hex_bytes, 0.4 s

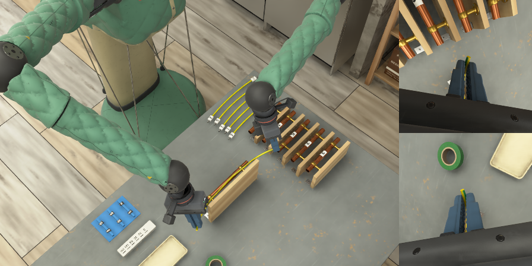R -52 1486 592, 27 93 -26, -95 30 12, 5. L 192 1485 843, 27 93 -26, 14 -31 -94, 5. Base. Camera 2433, -3 86 52, 100 3 0

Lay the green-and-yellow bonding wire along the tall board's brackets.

7DA848919800800800FFF7CC7B991E800800800FFF800800800
